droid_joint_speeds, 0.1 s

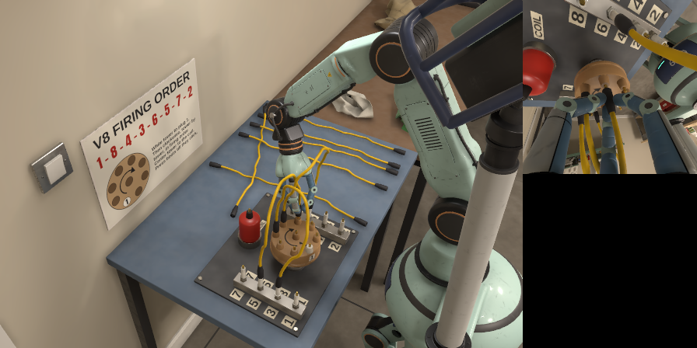R joints 3 20 114 -162 -63 -7, 341 50 985, -36 29 -89, -92 8 39, 10, tips 0 -15 145, 10 8 146, -11 3 145. Torso joints 292. Base. Camera -7 830 1904, 37 -63 -69, -86 -52 1

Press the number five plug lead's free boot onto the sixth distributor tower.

[-0.01, 0.02, 0.02, 0.01, 0.04, -0.01, 1.00, 0.000, 0.000, 0.000, 0.000, 0.000, 0.000, 0.000, 0.000, 0.000, 0.000, 0.000, 0.000, 0.00]
